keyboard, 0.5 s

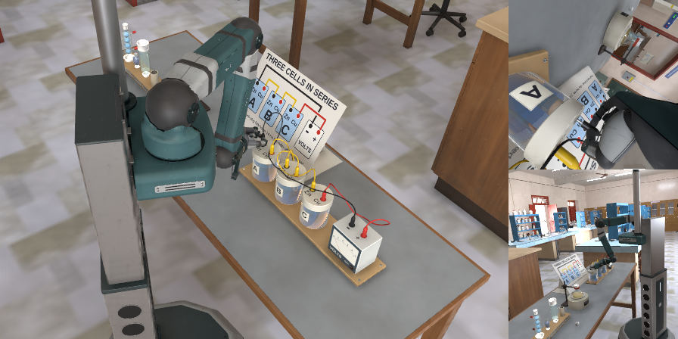R 92 1138 1361, 87 26 41, -44 6 90, 0, tips 18 35 106, 20 56 108, 7 45 63. Base. Camera 1293, 3 69 73, 100 -5 0

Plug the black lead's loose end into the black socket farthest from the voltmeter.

> thumb -1 -5 3 index -1 5 3
